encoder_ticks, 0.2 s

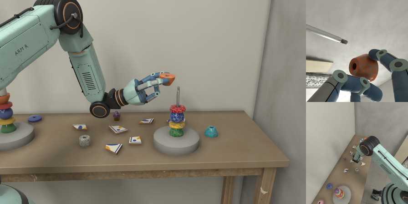R joints 25 56 99 -111 104 163, 385 -448 241, -15 -91 38, 6 38 92, 49, tips 0 29 102, 32 14 151, -31 13 151. Torso joints 291. Base. Camera -481 -385 514, 93 -2 -37, -2 -100 1
2337,2681,3179,788,3229,3898,49,0,29,102,32,14,151,-31,13,151,291,0,0,2048

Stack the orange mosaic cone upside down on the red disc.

2342,2684,3178,782,3225,3898,34,0,29,102,19,12,148,-19,11,148,291,0,0,2048
